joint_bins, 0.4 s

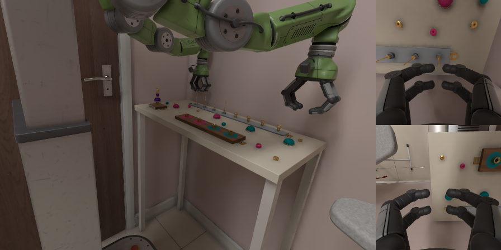R joints 21 -24 86 47 126 140 16, 456 -338 135, 0 0 -100, 0 100 0, 28, tips 18 -22 131, 18 22 130, -18 22 130, -18 -22 130. L joints 8 29 30 40 138 122 39, 628 274 80, 0 0 -100, 1 100 0, 13, tips 18 14 131, 18 -14 130, -18 -14 130, -18 14 130. Torso joints 819. Base. Camera -159 -523 257, 63 70 -32, 76 -65 7

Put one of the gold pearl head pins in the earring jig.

128 128 128 128 128 128 128 57 128 128 128 128 128 128 128 128 128 128 128 128 128 135 111 125 139 108 139 20 128 125 128 128 130 128 128 130 128 128 126 128 128 128 128 128
